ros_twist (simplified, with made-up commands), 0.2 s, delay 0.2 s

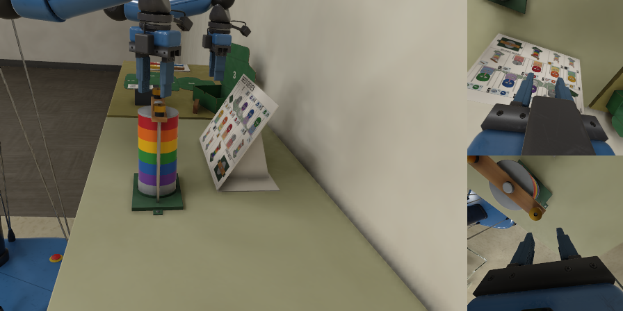R 639 -96 312, 0 0 -100, 99 -11 0, 46. L 631 287 283, 0 0 -100, -61 80 0, 46. Base. Camera 1046 -815 513, -27 88 -38, 94 33 9

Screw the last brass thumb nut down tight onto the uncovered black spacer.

right_twist: {linear: {x: 0.033, y: -0.143, z: 0.009}, angular: {x: -0.05, y: 0.01, z: 0.47}}
right_gripper: {position: 0.046}
left_twist: {linear: {x: 0.000, y: 0.000, z: 0.000}, angular: {x: 0.00, y: 0.00, z: 0.00}}
left_gripper: {position: 0.046}
cmd_vel: {linear: {x: 0.000, y: 0.000}, angular: {z: 0.00}}
